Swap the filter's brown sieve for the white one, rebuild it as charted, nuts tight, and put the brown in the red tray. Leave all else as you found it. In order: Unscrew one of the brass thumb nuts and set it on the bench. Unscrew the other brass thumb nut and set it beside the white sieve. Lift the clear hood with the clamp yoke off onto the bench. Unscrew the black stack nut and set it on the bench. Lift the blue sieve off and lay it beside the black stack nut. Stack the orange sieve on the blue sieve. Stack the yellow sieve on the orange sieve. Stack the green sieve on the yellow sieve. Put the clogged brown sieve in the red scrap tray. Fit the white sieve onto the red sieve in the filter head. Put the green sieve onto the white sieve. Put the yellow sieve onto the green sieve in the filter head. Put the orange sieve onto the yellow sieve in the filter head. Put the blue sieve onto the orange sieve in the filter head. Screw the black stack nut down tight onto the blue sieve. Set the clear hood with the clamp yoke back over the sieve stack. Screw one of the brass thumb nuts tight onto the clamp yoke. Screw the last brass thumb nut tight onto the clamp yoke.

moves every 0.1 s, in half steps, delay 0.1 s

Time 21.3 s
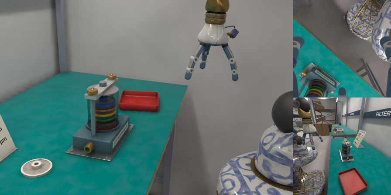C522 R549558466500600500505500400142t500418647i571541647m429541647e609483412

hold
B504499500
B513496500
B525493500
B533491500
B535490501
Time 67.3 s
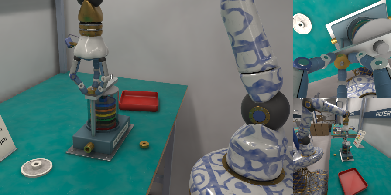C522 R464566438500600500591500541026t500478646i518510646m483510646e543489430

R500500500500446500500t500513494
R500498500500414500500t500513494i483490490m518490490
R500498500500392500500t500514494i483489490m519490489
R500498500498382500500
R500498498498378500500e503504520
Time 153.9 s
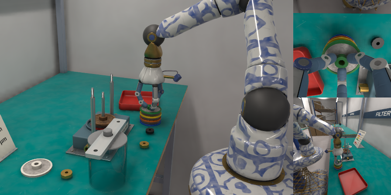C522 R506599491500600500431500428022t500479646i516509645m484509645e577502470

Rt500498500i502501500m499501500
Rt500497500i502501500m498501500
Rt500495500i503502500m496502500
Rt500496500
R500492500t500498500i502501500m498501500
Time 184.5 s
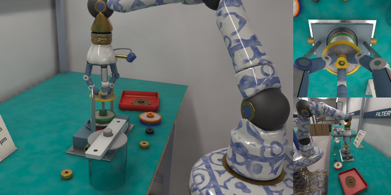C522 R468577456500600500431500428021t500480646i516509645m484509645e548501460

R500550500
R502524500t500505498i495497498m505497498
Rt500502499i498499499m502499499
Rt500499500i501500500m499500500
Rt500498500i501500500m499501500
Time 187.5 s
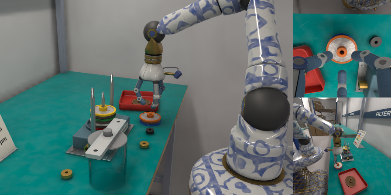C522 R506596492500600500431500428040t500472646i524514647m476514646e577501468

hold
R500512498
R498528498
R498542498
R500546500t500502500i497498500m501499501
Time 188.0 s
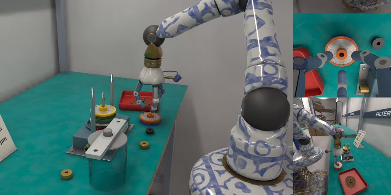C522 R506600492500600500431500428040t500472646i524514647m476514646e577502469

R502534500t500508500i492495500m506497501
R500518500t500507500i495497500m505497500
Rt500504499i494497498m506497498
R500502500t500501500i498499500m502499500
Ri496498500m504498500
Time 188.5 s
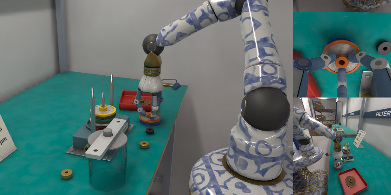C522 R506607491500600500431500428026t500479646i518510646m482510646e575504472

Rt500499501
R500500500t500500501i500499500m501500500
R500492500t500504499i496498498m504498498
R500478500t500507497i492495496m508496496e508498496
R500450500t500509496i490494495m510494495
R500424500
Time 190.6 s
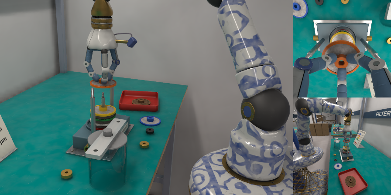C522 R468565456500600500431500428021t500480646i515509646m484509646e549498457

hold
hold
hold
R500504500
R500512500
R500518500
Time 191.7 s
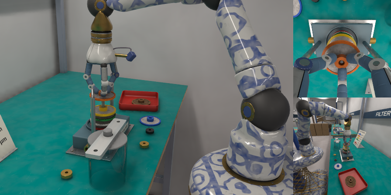C522 R468575456500600500431500428021t500480646i515509646m485509645e548500459

R500538500t500506497i490495495m508496496
R500520500t500505498i492496496m506497497
Rt500502499i497499499m502499499
R500500500t500499500i501500500m500501500
Ri502501500m499501500
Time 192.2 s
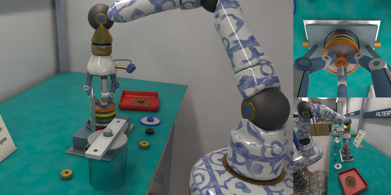C522 R468582456500600500431500428021t500480646i515509646m484509646e547501461

Rt500498500i502501500m499501500
Rt500497500i502501500m498501500
Rt500494500i507504500m494503500
Rt500492501i508505501m492504501
R500492500t500492501i509505501m492505501
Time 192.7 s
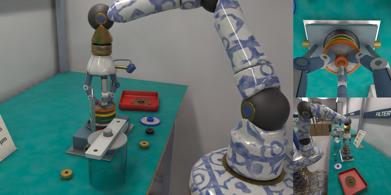C522 R468582456500600500431500428031t500475646i520511646m481511646e547501461

R500480500t500494501i507504501m493504501
R500456500t500499500i502501500m498501500
R500430502t500502500i499500500m501499500
R506416506t500503500i498499500
R513418511i498499500e517486487
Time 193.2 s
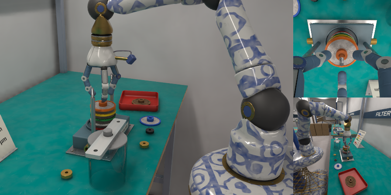C522 R468573456500600500431500428044t500470647i526515647m474515646e549499459

R536434532
R561454557
R584486579
R597522589
R601560594e577500518
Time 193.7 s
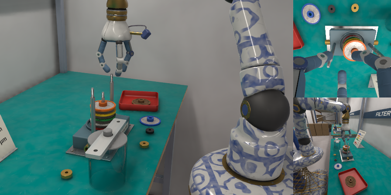C522 R483560470499600500431500428040t500472647i524514646m476514646e565493456

R601586594
R586600579
R569608562
R542606536
R519602515e500532540
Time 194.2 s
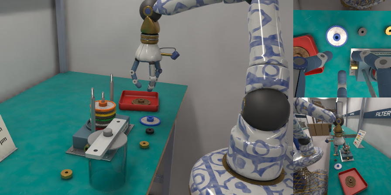C522 R504581490500600500431500428040t500472647i524514646m476514646e578497463

R504580502
R500554500
R500528500
hold
hold
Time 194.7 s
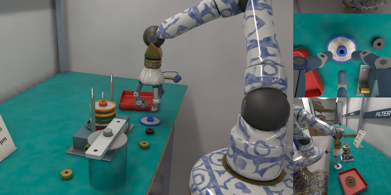C522 R506600492500600500431500428040t500472647i524514646m476514646e577503470

hold
hold
R500514498
R500528498
R498542498
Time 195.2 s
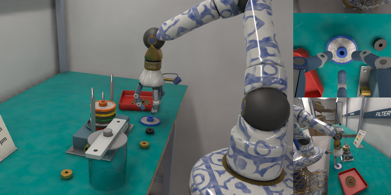C522 R506602492500600500431500428040t500472647i524514646m476514646e576503470

R498546500t500503500i498499500m502499500
R500536498t500509500i493496500m507496500
R502518500t500507500i495497500m505497500
R500506500t500504498i495497498m505497498
R500502500t500502500i499499500m501499500
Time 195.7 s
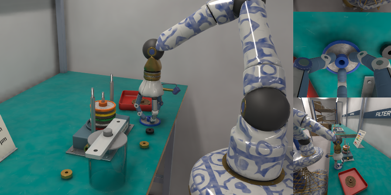C522 R506611491500600500431500428028t500479647i520511646m481511646e574506473

Rt500504500i496498500m503498500
Rt500503501i498499501m502499501
R500500500t500501500i497498500m503498500
R500492500t500502499i498499499m502499499
R500478500t500505498i494497497m506497497
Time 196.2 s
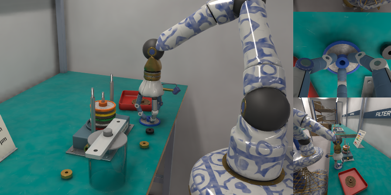C522 R506610491500600500431500428024t500480647i517510647m482510647e574506473

R500448500t500509496i490494495m510495495e515484485
R500422500i490494495m510494495
R500402500
R496392498
R487388489e506472462
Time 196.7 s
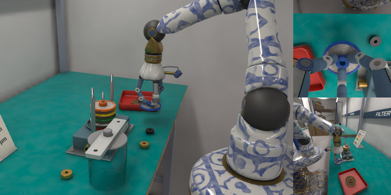C522 R506589491500600501431500428021t500482646i516510646m483509646e578498465

R471390474
R443388449
R418392426
R403408413
R397430408
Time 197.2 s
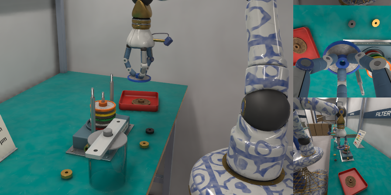C522 R490561477500600501431500428021t500482646i516510646m483509646e569493456

R397464406e416514500
R405498413e418522506
R428528432
R452548453
R477548477
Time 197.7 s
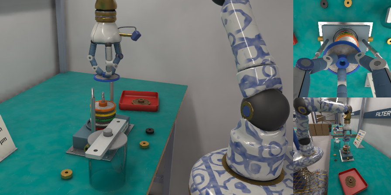C522 R470561458501600500431500428021t500482646i516510646m483509646e552496456

R492536494
R500518500
hold
hold
hold
R500504502m510496495
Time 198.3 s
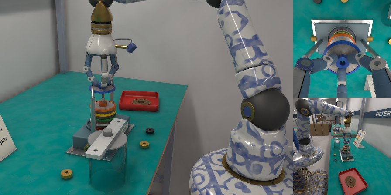C522 R468567456500600500431500428021t500482646i516510646m483509646e549498457

R500512502
R500518502
R500522500
R502524500
R500522500
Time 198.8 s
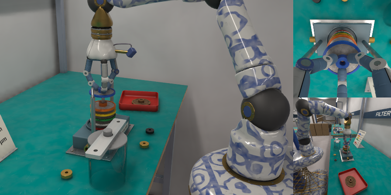C522 R468571456500600500431500428021t500482646i516510646m484510646e549499458

R500526500
R500530500
R500524500
R500514500t500505498i493495497m507497497
Rt500502499i498498499m502499499
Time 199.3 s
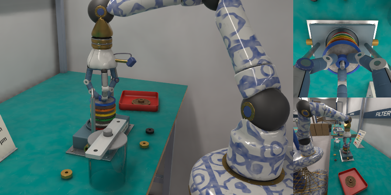C522 R468578457500600500431500428021t500482646i516509646m484509645e548500459

Rt500499500i501500500m499500500
Rt500499500i501501500m499501500
Rt500498500i502501500m499501500
Rt500497500i502501500m498501500
Rt500493500i505503500m495503500
Rt500491500i507504500m494503500
R500494500t500491501i508505501m495503501
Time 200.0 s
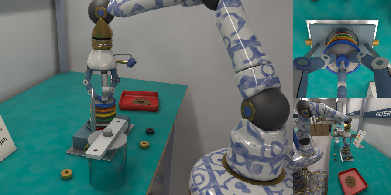C522 R468578456500600500431500428033t500475646i521512646m479512646e548500459

R500484500t500493501m496502501e502500502
R500464500t500499501i502501501m499501501e504496498
R500442500t500502500i499500500e507490490
R512434503500492500500i498499500
R534444510500480500500
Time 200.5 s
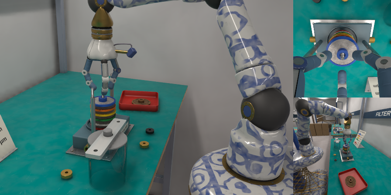C522 R468569456500600500431500427042t500471647i526515647m476514647e549499458

R569470524500462500500
R602502534500444498500e596482505
R622540541500436498500e611496518
R628572543498432498500
R608594536498432498500
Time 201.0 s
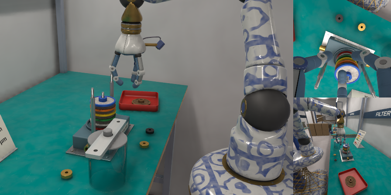C522 R491569464499600501469500405040t500472647i524514647m476514647e569494458

R577604524498430498500
R541604512500436500500
R516600505500446500500
R504582500500462500500
R500560498500482500500
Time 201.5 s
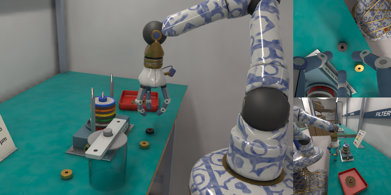C522 R506596469500600500525500403040t500472647i524514647m476514647e583504471

R500532498502496500500
hold
hold
R500498502500500500500
hold
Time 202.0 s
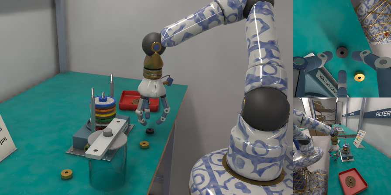C522 R506602469500600500529500404040t500472647i524514647m476514647e581507474

R500502500
R500514500
R500528500
R500540500e489518517
R500542498t500503500i497498500m503498500
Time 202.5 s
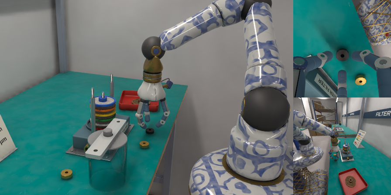C522 R506606469500600500529500404040t500472647i524514647m476514647e579508475

R500532498t500505500i496497500m505497500
R500518500t500505500i496497500
Rt500505500i495498500m505497500
Rt500505500i495498500
Rt500503499i496498498m504497498
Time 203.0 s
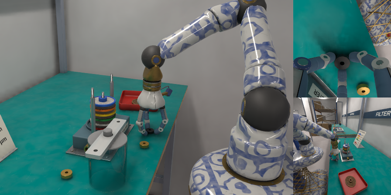C522 R506612469500600500529500404028t500478647i519511647m481511647e577511478

Rt500508496i489493494m511493494
R500498500t500514493i482489490m519489489
R500490500t500516493i481489490m520489489
R500478500t500515493i482489490m519490490
R500454500
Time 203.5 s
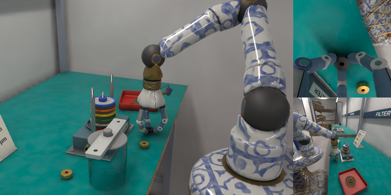C522 R506610469500600500529500404023t500480646i517510646m483509646e578510477

R500428500500496500500
R500410500500482500500e531482482
R496400500498470500500
R482396495498460498500
R463398486500456498500
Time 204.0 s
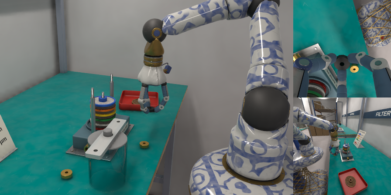C522 R505589469499600500543500410023t500480646i517510646m483509646e584506473

R425402476500454500500
R396410466500454500500
R378430459500454498500
R380450458500456500500
R398468463500462500500
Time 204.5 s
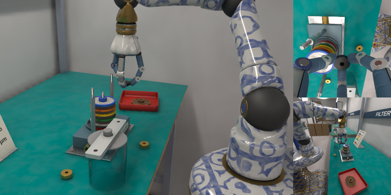C522 R482566461501600500576500435023t500480646i517510646m483509646e566505472

R421482472500470500500
R455492486500482502500
R484494495
Re498506504
hold
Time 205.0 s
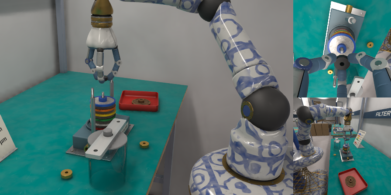C522 R468562456500600500586500450023t500480646i517510646m483509646e548509470

hold
hold
R500512500
R500524500
R502536500
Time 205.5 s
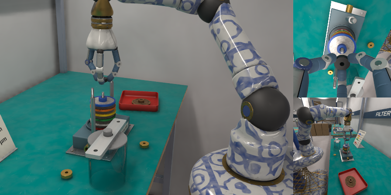C522 R468564456500600500586500450023t500480646i517510646m483509646e548510471

R502542500
R500534500
R500524500
R500512500
R500504500
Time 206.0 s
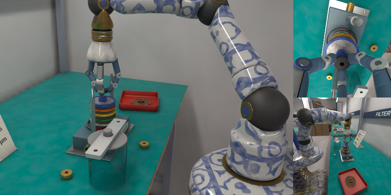C522 R468573456500600500586500450023t500480646i517510646m483509646e548512473

hold
hold
R500506500
R500512500500504500500
R500510500500530500500
R500504500500562500500
